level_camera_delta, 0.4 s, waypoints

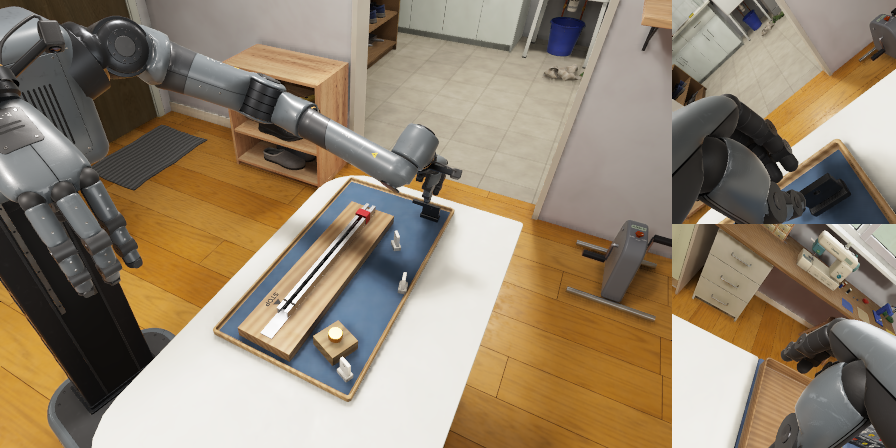R -245 305 337, 0 100 0, 76 0 -65, 96, tips 17 -13 122, 29 106 123, 6 107 125, -18 107 121. L 226 660 878, 2 100 6, -48 6 -87, 18, tips 17 -30 124, 25 -64 125, 6 -63 124, -13 -40 67. Base. Camera 1541, 0 65 76, 100 0 0

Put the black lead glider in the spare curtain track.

R500500500 L504541501500501499500t500500500i500501499m500500500r500500500 B500500500
